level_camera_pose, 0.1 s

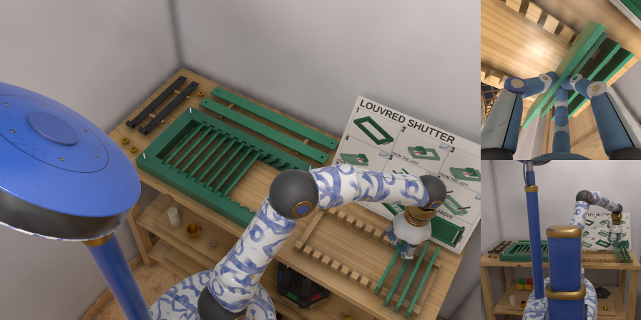R 387 1129 607, 1 100 1, 84 0 -55, 2, tips 0 -12 146, 3 5 145, -7 5 144. Base. Camera 1220, -2 78 63, 100 3 0
R597782402501600501584500445002t500500500i500500500m500500500 B500500500

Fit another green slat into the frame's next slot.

R592774406496600503583505445036t500531478i470478466m531481470
